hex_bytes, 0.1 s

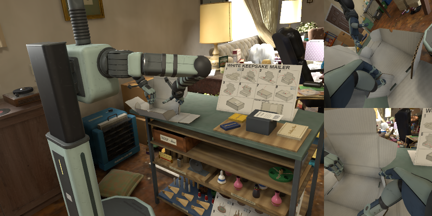R 12 460 1328, -62 66 42, 70 22 68, 81, tips 13 -19 99, 17 93 102, 3 103 100, -11 103 95. L -118 509 1496, 4 100 6, -79 -1 61, 0, tips 14 -33 104, 18 -44 105, 4 -42 105, -10 -38 101. Base. Camera 1283, -3 35 94, 100 9 0

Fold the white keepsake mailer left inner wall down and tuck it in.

8278058068068B67A1000800800800800800800800800800800800800800800800800800800FFF800800800800800800800800800800800800800800800
